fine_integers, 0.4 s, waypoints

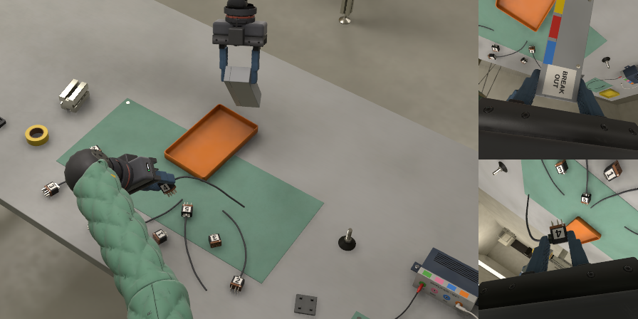R 597 210 198, 62 40 -67, -76 12 -63, 30. L 777 433 274, -4 -49 -87, 95 -29 12, 56. Camera 624 -782 1411, 9 65 -76, 99 -10 3
59749,20962,19771,-16670,16179,-2382,2963,77685,43319,27388,22040,15804,-4598,5572

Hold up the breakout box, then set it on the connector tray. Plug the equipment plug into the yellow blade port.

58529,24128,21032,-16829,12591,-2295,0,74490,39351,28703,19670,16955,-6574,4563
